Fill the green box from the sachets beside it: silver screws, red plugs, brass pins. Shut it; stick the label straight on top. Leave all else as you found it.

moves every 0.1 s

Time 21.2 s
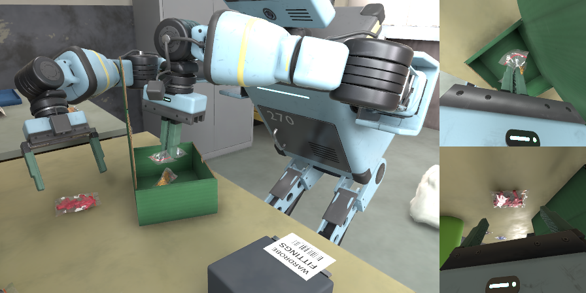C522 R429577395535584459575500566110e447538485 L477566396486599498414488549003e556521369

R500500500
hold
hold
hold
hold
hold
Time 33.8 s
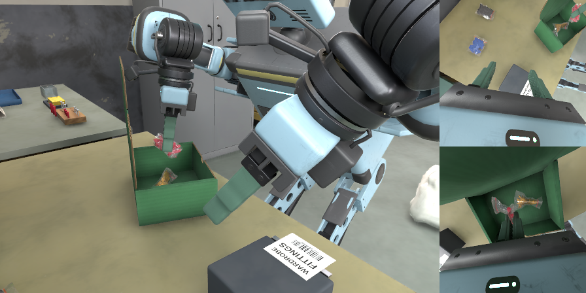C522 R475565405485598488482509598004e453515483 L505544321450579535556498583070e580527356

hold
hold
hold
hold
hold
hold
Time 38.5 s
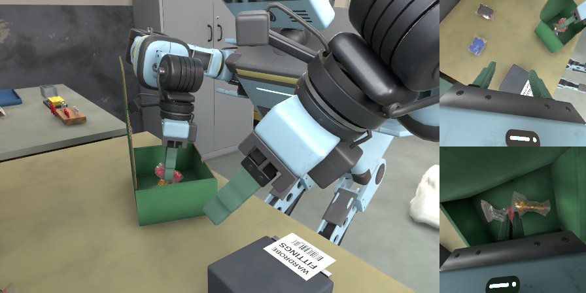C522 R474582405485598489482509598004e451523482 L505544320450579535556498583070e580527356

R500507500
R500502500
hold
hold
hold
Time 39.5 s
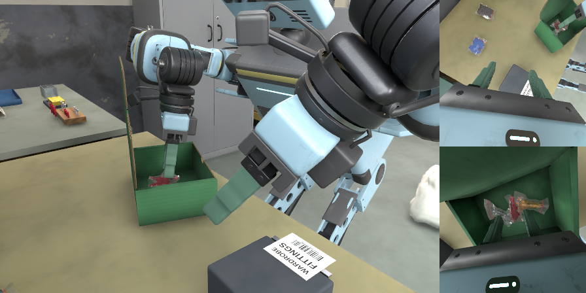C522 R474576405485598488480509598044e452520483 L505544321450579535556498583070e580527356

R499467503497489503500
R499478504496485503500
R498487504494484504500
R498490504494483504500
R499491504494483504500
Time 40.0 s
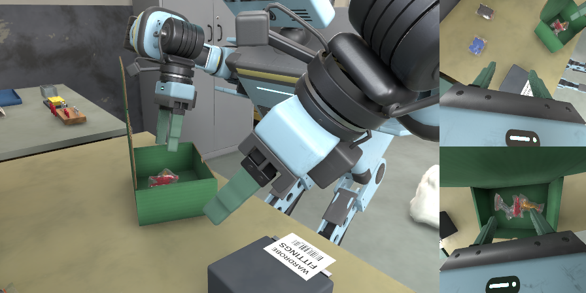C522 R474564407484595474454516587071e449515491 L505544321450579535556498583070e580527356

R499492504494483504500
R498492504495483504500
R498491504494483504500e493501516
R499492504494483505500e493501517
R499491505494483505500e493501518
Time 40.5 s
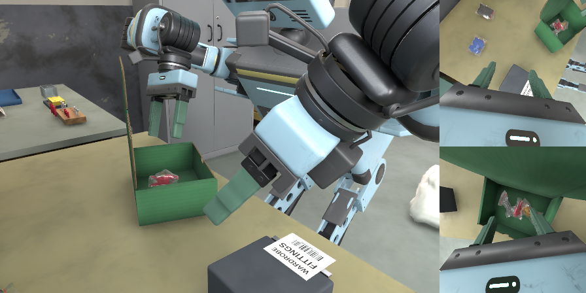C522 R473559409487590459427519565071e444516500 L505544321450579535556498583070e580527356

R498491505494483504500
R498491505494483504500
R498491505495483504500
R498490505495483504500
R499491505494483504500
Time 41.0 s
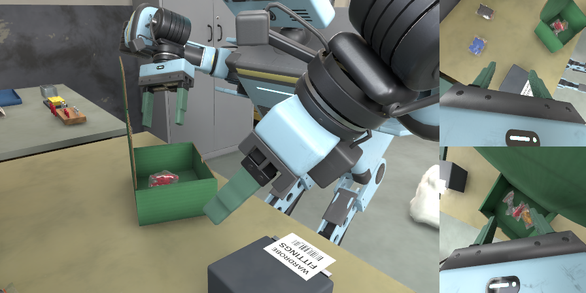C522 R472554412496584446408518535071e440519510 L505544321450579535556498583070e580527356

R498491505494484504500
R497490505494484504500
R498490505495484504500
R498492504496487503500e498502512
R499495503497492502500e499501508
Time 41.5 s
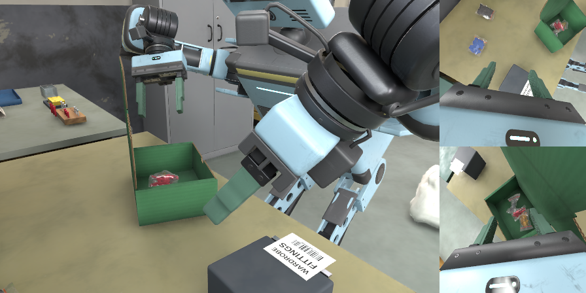C522 R471549415508578438401514505071e438523518 L505544321450579535556498583070e580527356

R499498502499496501500e499502504
R500499500
hold
hold
B499501499
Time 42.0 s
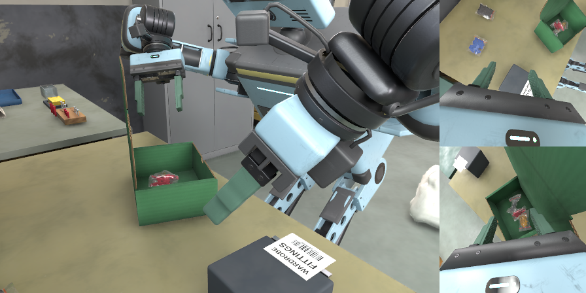C522 R471548415509578438401513501071e437523519 L505544321450579535556498583070e580527356

B495503491
B488508476
B480513460
B473518447
B468522438
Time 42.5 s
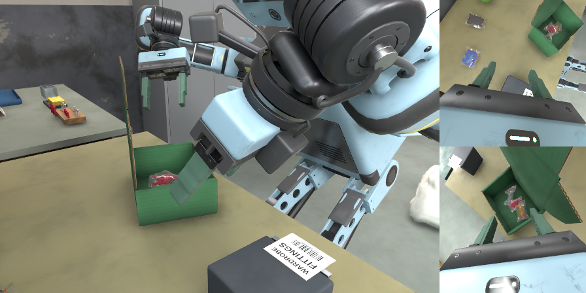C522 R471548429502578437402513513071e450523536 L495544331454579541565498576070e573527358

B467523435
B468522436
B471520441
B477516452
B483512466
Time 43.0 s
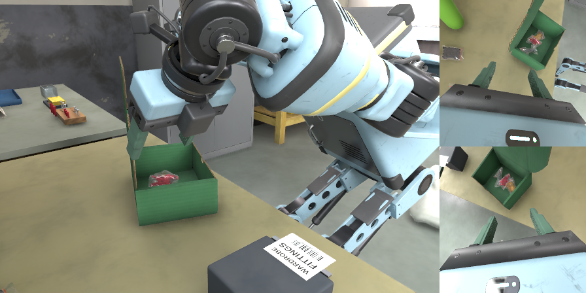C522 R479548457487577438407513535071e483523566 L480543356464579550580498559070e562527364

B492506483
hold
hold
hold
hold
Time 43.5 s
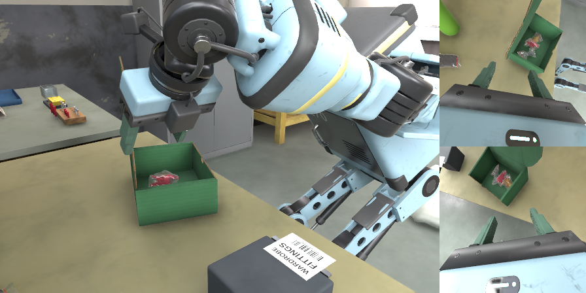C522 R480548460486578439408513538071e487523569 L477544359466579551582498557070e560527365

hold
hold
R499500500
R493499498499498501500 L499503501500501500500
R486498495499494502500 L497506502500503501500
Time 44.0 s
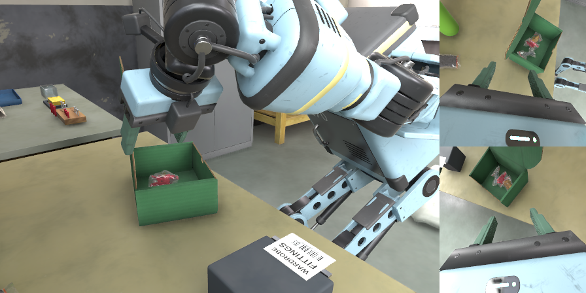C522 R478548459486577438407512535071e487524569 L477544360466579552583499556070e560527365

R475497491498490503500 L495507503500504501500
R467496488497488504500 L496506503500503501500
R463496486497487505500 L498504502
R463498484497486506500e495507480
R463501482497486506500e494508473 L500500500
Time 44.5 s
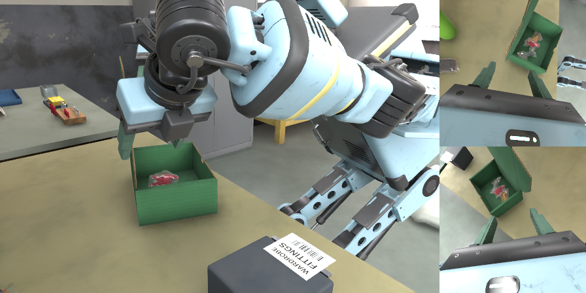C522 R460546452496573431401505511071e484529561 L476546361467578553585500553070e559528366

R467504481497487505500e495510471
R477506483498490504500
R486504487498493503500
R494504493
hold
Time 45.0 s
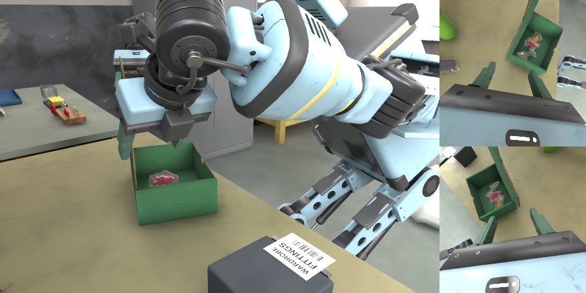C522 R451548445503571429400501496071e483533549 L476547361467578553585500553070e559528366

R500500500500500501500
hold
hold
R500504495 L497505504
R500509488 L494511509
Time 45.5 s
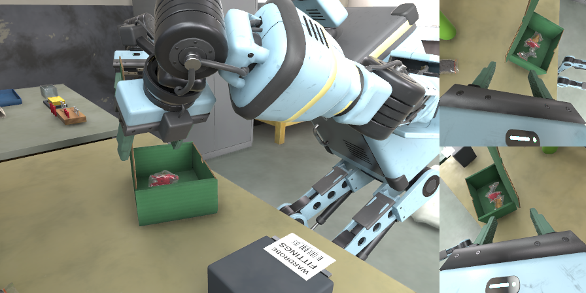C522 R451549444503571429400500496071e483533549 L476547361467578553585500553070e559528366

R500516480 L490519515
R500519475 L487523518
R500517478 L488520516
R500512485 L492514512
R500505494 L497506506
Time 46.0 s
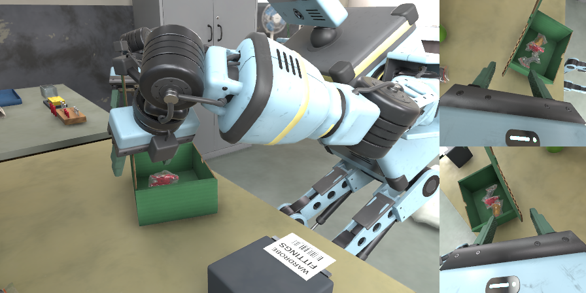C522 R451558433503571429400500496071e483537539 L470558370467578553585500553070e558535366

L499501502
R500500500
R500500500500500500460 L500500500499500500460
R500500500500500500460 L500500500499500500460
R500500500500500500460 L500500500500500500460
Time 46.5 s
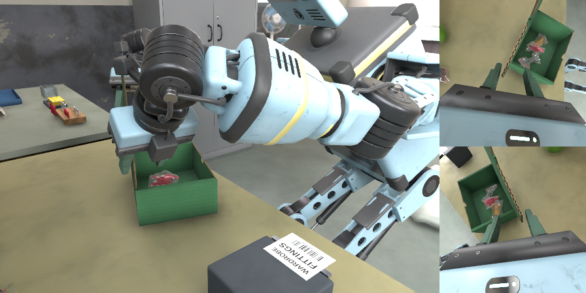C522 R451558433502571429400500496045e483537539 L470558370467579552585500553040e558536366

R500500500500500500460 L500500500500500500460
R500500500500500500462 L500500500500500500467
hold
hold
hold
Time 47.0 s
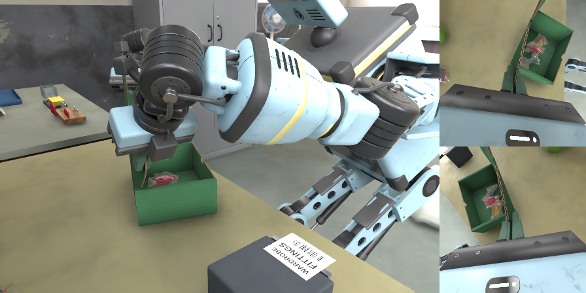C522 R451558433503571429400500496002e483537539 L470558370467579552585500553002e558536366

hold
R501500500500504500500 L501500500500497500500
R502500500500508500500 L502500501500493500500
R504500499501512500500e500491508 L504500502500487500500
R505500499500516500500e500486509 L504500503501483500500
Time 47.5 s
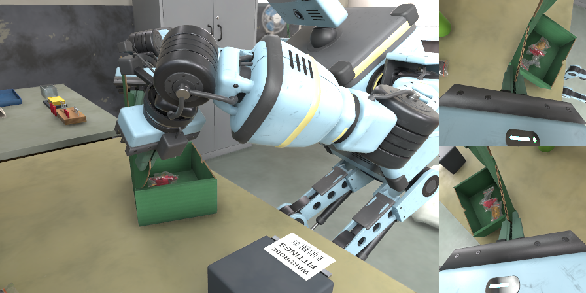C522 R452558433493570429401500510002e483535542 L471558371460579547577500564002e563538361

R507500499500518500500 L505500504501482500500e526502483
R507500499500519499500 L505500505501482500500
R506500498500519499500 L505499506501481500500
R506499497501519499500 L504499506501481500500
R506499497501519499500 L503499506501482500500
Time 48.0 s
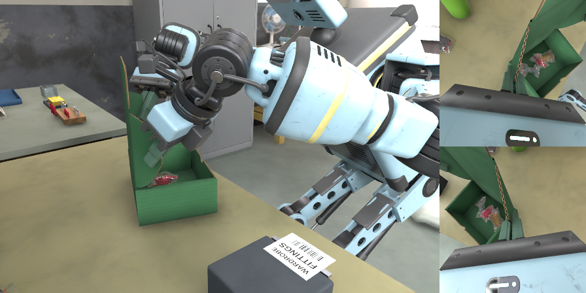C522 R455558432468570437410500544002e484528543 L473558374446578530549500587002e576539354

R507500497500518500500 L503500506500482500500
R506501496500518500500e504487485 L503500506500482501500
R506501496500518501500 L503501506500482502500
R507501496499518502500 L503501506500483503500
R507503496498518503500 L503502507500483504500
